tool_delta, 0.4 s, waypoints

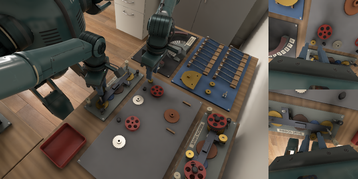R -112 514 370, 0 100 0, -20 0 -98, 27. L 81 493 432, 0 100 1, -57 0 -82, 32. Base. Camera 550, 2 81 58, 100 -2 0

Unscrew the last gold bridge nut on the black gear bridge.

R500500500500500603500 L500500500 B500500500
